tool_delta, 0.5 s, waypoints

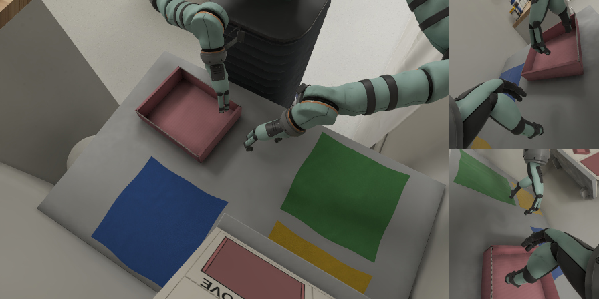R -26 691 425, 0 100 0, 13 0 -99, 58, tips 13 5 105, 18 75 105, 4 75 105. L 82 693 289, 0 100 0, 98 0 19, 59, tips 13 -3 104, 18 -75 105, 3 -75 105. Base. Camera 1598, -3 93 36, 100 3 0

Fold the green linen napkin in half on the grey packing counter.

R509526500500500561503t500499500i501501500m500501500 L455559500500500430501t500500500i500500500m500500500 B500500500
